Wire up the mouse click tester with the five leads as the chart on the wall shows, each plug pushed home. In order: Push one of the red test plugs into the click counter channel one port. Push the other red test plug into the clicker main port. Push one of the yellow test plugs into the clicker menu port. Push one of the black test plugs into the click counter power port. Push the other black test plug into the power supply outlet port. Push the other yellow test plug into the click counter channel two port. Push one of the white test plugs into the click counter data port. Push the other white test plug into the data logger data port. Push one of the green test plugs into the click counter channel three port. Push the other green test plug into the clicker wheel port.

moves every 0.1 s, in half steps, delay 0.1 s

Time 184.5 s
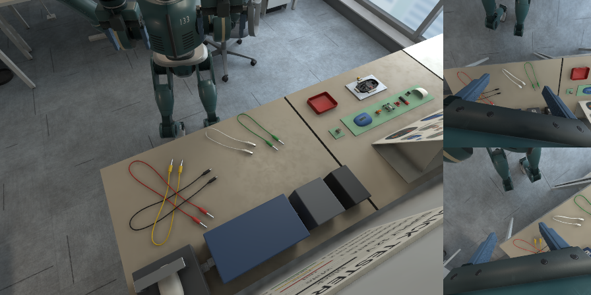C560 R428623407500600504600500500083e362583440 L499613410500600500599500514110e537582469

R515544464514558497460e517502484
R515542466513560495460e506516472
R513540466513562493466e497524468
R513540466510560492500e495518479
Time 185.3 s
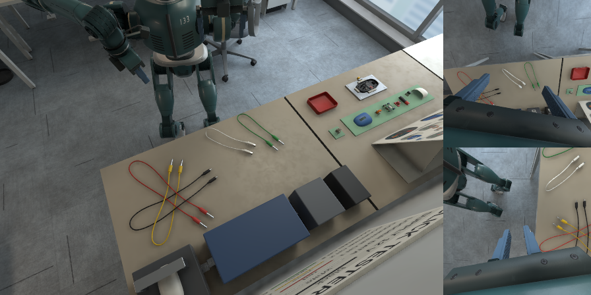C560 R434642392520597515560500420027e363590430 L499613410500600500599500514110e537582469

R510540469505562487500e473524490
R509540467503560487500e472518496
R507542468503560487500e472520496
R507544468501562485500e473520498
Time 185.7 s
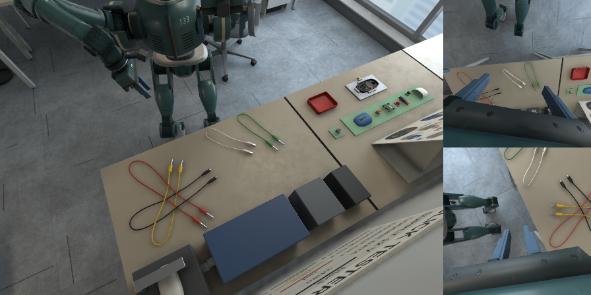C560 R436651385534594506517500401027e358594428 L499612410500600500599500514110e537582469

R507546468499562484500e475518499
R507546468499560486500e479516496
R505548466497560486500e484518493
R505552466495562487500e492516492
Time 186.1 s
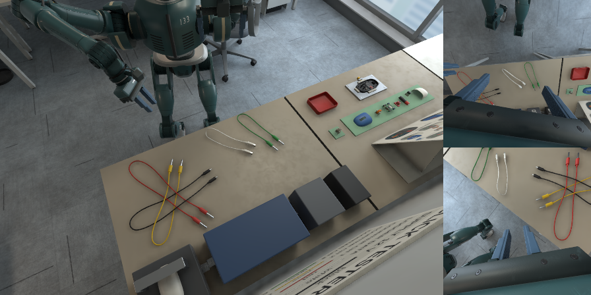C560 R437662378542590487471500404027e353599427 L499612410500600500599500514110e537582469

R505556466493562487500e503512487
R505560466491560488500e517508482
R505560468492552492500e528504479
R504554472494542493500e534506476
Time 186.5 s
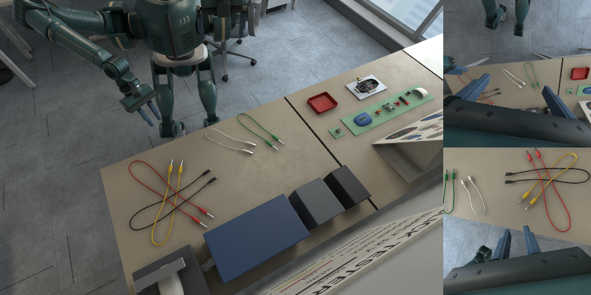C560 R438675371539585464432500427027e353602424 L499613410500600500599500514110e537582469

R504536481495528495500e523506483
hold
hold
hold
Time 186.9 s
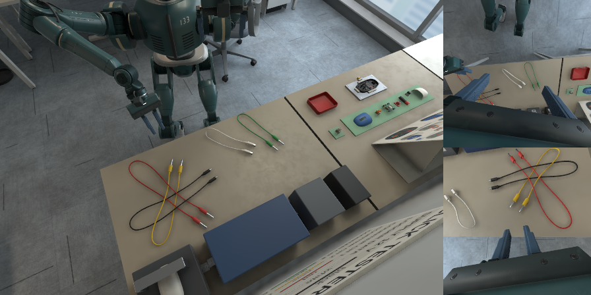C560 R439681367535582455421500439027e358603420 L499613410500600500599500514110e537582469

hold
B501500501
B507497505
B517492513
B529487522
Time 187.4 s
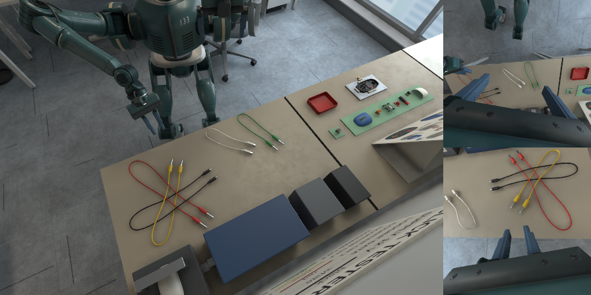C560 R440681366535582455421500438027e358603419 L500612409500600500599500515110e537582469

B539483530
B547480536
B553477541
B557476544
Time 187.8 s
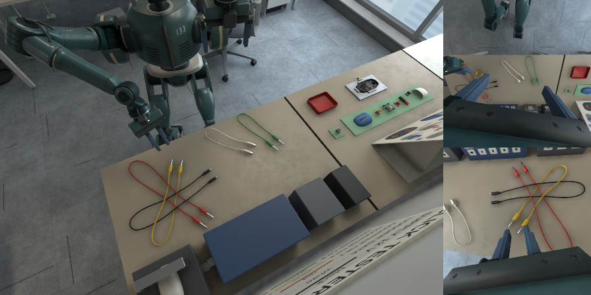C560 R448681347539582459428500431027e361603395 L503612395500600500597500524110e534582460

B558476544
B556477543
B552478540
B546481536
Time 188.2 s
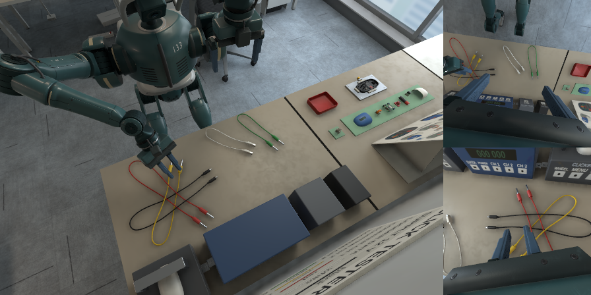C560 R461681322544583465438500422027e369603358 L509613377500600500593500537110e532582446

B538484530
B528488522
B517492513
hold
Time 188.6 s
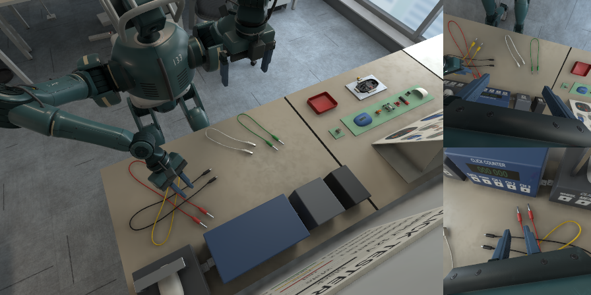C560 R472681307547583469445500417027e378603331 L515613366500600500589500545110e531582435

hold
hold
hold
R500502498
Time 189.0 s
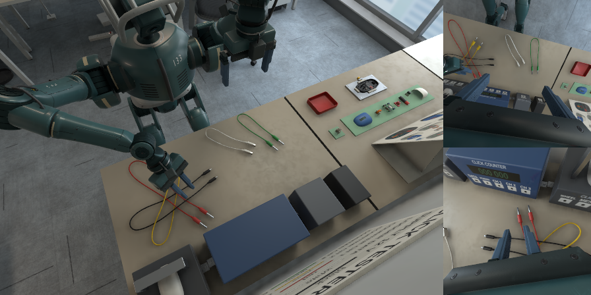C560 R472681308547582469445500417027e378603331 L515612367500600500589500545110e531582435

hold
hold
R505520495e505520487
R512540487e510540473
R517554482e515554466
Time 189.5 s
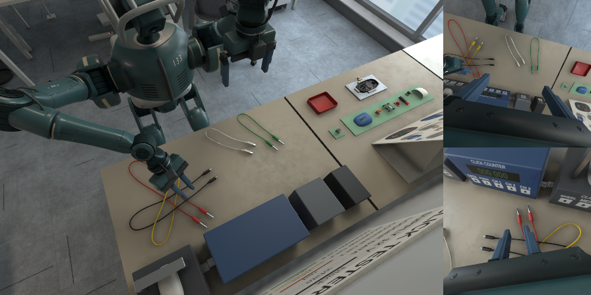C560 R472683307547582469445500416027e379604330 L515612367500600500589500545110e531582435

R520560479500502500500e516568462
R522564479e521568467
R524562478e530552477
R525552482
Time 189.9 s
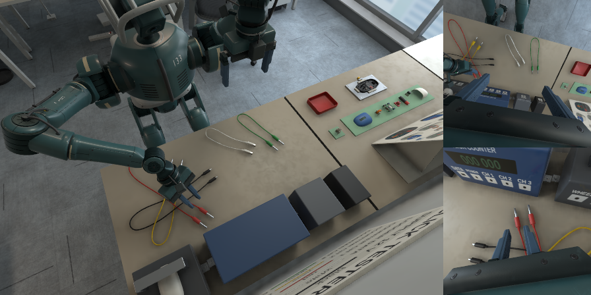C560 R477696303547583469444500417027e383618322 L515613367500600500589500545110e531582435

R521542485
R516532488
R512522491
R507512494
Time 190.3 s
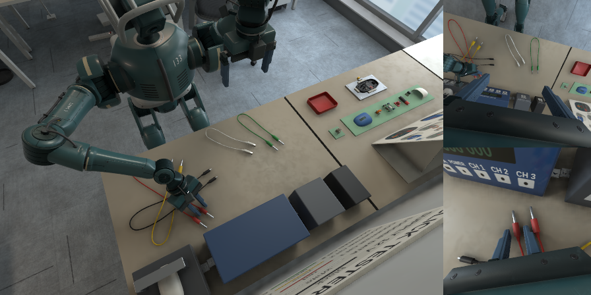C560 R481706299547583469444500417027e389625320 L515613367500600500589500545110e531582435

hold
hold
R502508500500502500473
hold
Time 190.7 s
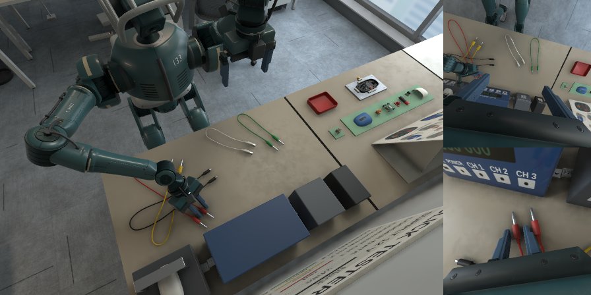C560 R482706299547582469444500417027e390625319 L515612367500600500589500545110e531582435

R502508498500500500500
R502508498
hold
hold
R502502500
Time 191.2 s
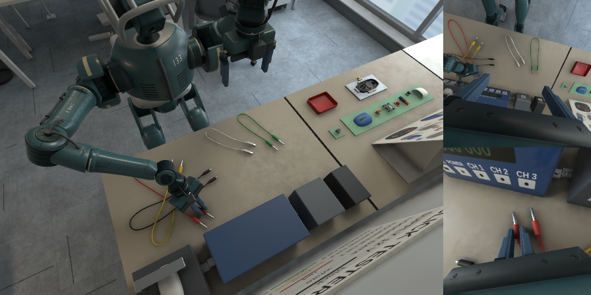C560 R482706299547582468444500417013e390626319 L515612367500600500589500545110e531582435

R509472502500504500500
R522438507500508500500e515462513
R550428522500522500500e554452521
R580442536500540500500
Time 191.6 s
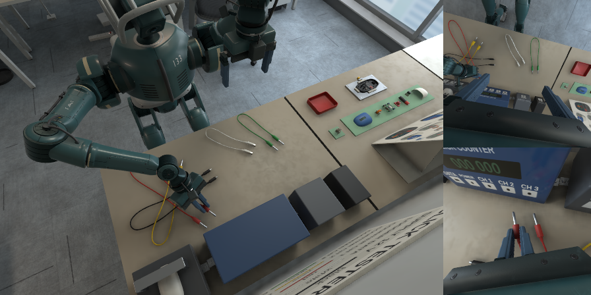C560 R488696301544582465437500422013e395619322 L515612367500600500589500545110e531582435

R596474538500550502500
R595504532500554500500
R572528511500544498500
R542538487500528498500
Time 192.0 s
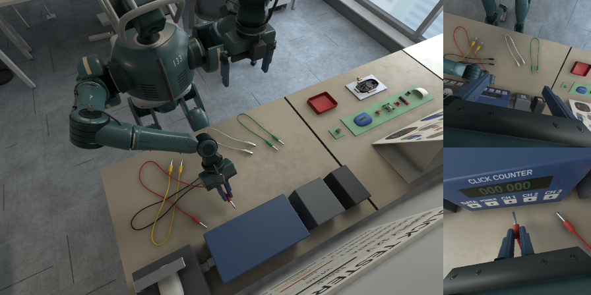C560 R506694308529583452415500447013e417619328 L515613367500600500589500545110e531582435

R517528484500514500500
R505510493500504500500
hold
R500500500
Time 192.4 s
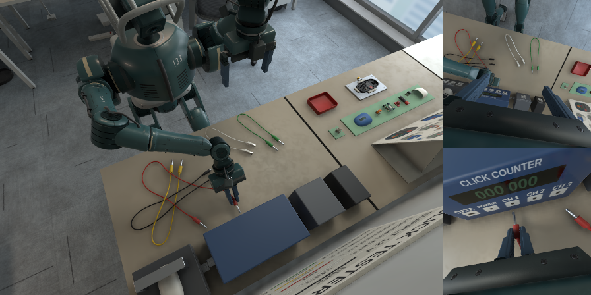C560 R510699305525583449410500456013e426624331 L515612367500600500589500545110e531582435

hold
hold
hold
hold
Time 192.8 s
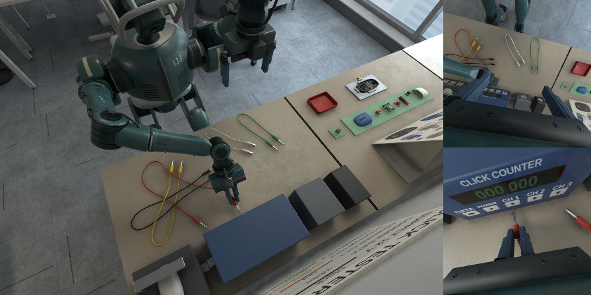C560 R510699305525583449410500456013e426624331 L515613367500600500589500545110e531582435

hold
hold
R505500485
R508502472
R509502476
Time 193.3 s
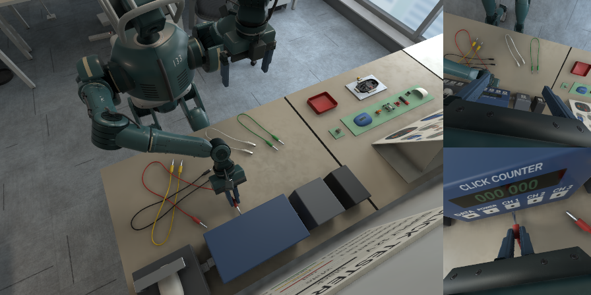C560 R510699303525583449410500456013e426625331 L515612367500600500589500545110e531582435

R508500482
R508500482
R509500477
R511500475
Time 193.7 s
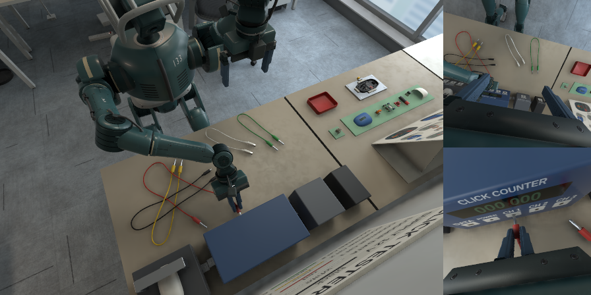C560 R512699298525583449410500456013e428628331 L515612367500600500589500545110e531582435

R512500473
R511502475
R510502473
R509502477
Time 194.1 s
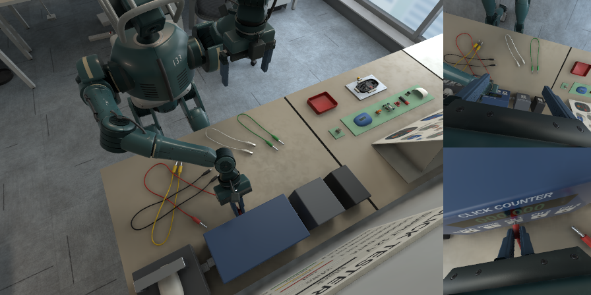C560 R514699295525583450410500456013e429630331 L515612367500600500589500545110e531582435

R507502484
hold
hold
R501502494
